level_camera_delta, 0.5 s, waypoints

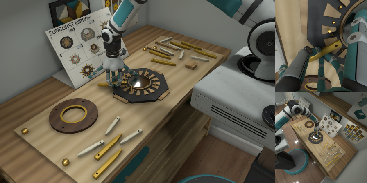R -109 700 960, -1 100 0, 14 0 -99, 19, tips 0 -15 148, 111 -36 131, 11 16 148, -10 16 149, -113 -37 129. Base. Camera 743, 0 62 78, 100 -1 0

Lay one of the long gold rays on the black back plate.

R500501500500500500503t500498500i500500500m501501500r499501500l500500500 B500500500
